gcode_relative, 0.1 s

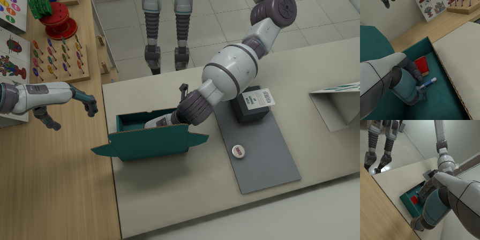R 788 -223 1055, 14 10 -99, -57 82 1, 77, tips 21 9 153, 29 106 155, 6 107 154. L 763 15 844, 0 0 -100, -34 94 0, 27, tips 21 -33 153, 30 -80 155, 5 -81 155. Base. Camera 1036 75 1633, -40 2 -92, -4 100 4

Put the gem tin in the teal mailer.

T2 G91 G1 X0.0 Y0.0 Z10.1 A0.0 B0.0 C0.0 S24.9
